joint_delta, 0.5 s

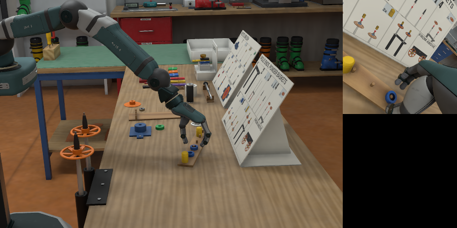R joints 22 67 63 12 0, 749 -258 38, 0 0 -100, 93 -37 0, 44, tips 15 18 124, 24 76 125, 6 77 125. Torso joints 618. Base. Camera 644 -1673 631, 2 94 -33, 100 -3 -2

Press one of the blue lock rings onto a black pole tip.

R500517491492500501t500500500i500500500m500500500 B500500500
